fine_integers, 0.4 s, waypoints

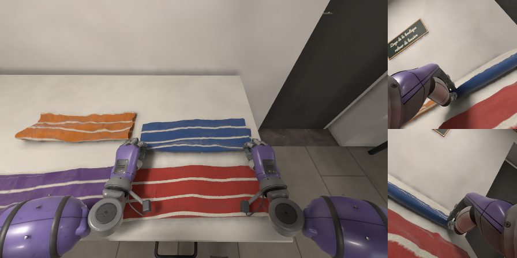R 434 -186 824, 72 5 -70, 70 -2 72, 0, tips 16 44 122, 22 56 125, 4 54 124, -13 52 122. L 435 177 824, 72 -5 -69, -69 -2 -72, 0, tips 16 -44 122, 21 -57 125, 4 -56 123, -13 -53 122. Base. Head 0 52. Camera 170 0 1279, 62 0 -79, 0 -100 0
43354,-18562,82419,17649,17693,7978,0,1609,4382,12216,2177,5600,12512,398,5410,12386,-1266,5193,12185,43471,17675,82399,-17633,17638,-8023,0,1591,-4353,12174,2085,-5715,12473,385,-5575,12329,-1276,-5318,12157,0,0,0,-1,9074

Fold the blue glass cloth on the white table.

43357,-18574,82428,17757,17797,7847,877,1486,3427,12454,2100,5997,12536,392,6035,12523,-1266,6075,12183,43488,17678,82405,-17637,17648,-8008,890,1488,-3429,12382,2089,-6011,12475,381,-6036,12466,-1276,-6099,12156,-60,7,0,-1,9095
